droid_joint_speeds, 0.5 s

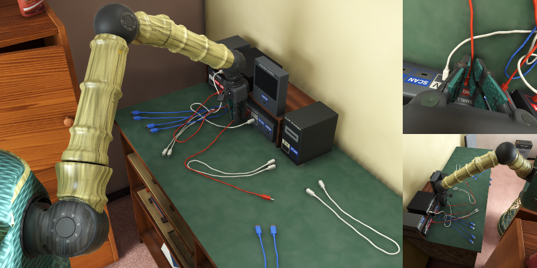R joints 130 1 -37 88 34 -47 6, 787 -568 866, 8 -10 -99, 81 58 1, 10. Torso joints 496. Base. Camera -583 -614 1862, 78 11 -62, 11 -99 -3

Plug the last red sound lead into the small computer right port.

[0.00, 0.00, 0.00, 0.01, 0.00, 0.02, -0.01, 0.80, 0.000, 0.000, 0.000, 0.000]
